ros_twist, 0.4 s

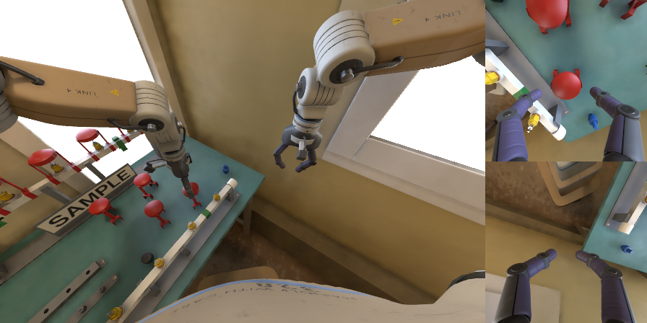R 380 -200 212, -1 1 -100, 44 90 0, 30, tips 0 -23 146, 0 23 146. L 425 125 120, -1 0 -100, 96 28 -1, 78, tips 0 47 146, 0 -47 147. Base. Camera 98 -12 586, 65 -10 -75, -15 -99 0

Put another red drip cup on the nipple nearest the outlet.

right_twist: {linear: {x: 0.000, y: 0.000, z: 0.000}, angular: {x: 0.00, y: 0.00, z: 0.00}}
right_gripper: {position: 0.030}
right_thumb: {thumb_x: 0.000, thumb_y: 0.000, thumb_z: 0.000}
right_index: {index_x: 0.000, index_y: 0.000, index_z: 0.000}
left_twist: {linear: {x: -0.001, y: 0.000, z: -0.007}, angular: {x: 0.00, y: 0.00, z: 0.00}}
left_gripper: {position: 0.077}
left_thumb: {thumb_x: 0.000, thumb_y: -0.003, thumb_z: 0.000}
left_index: {index_x: 0.000, index_y: 0.004, index_z: 0.000}
cmd_vel: {linear: {x: 0.000, y: 0.000}, angular: {z: 0.000}}
